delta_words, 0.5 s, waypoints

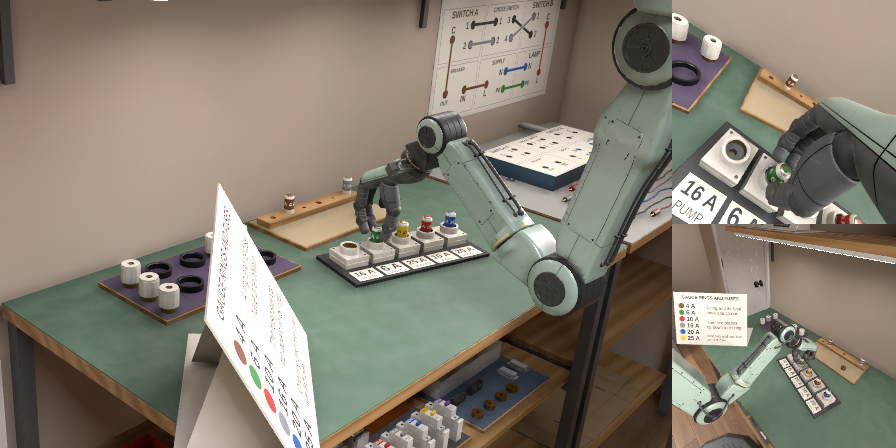R 134 653 1568, 0 100 0, -59 0 80, 29, tips 19 32 149, 31 80 150, 8 80 150, -13 48 79. Base. Camera 723, 3 38 92, 100 -8 0

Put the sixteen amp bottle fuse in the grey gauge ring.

R left 2 up 39 away 11t500500500i500500500m500500500r500500500 B500500500
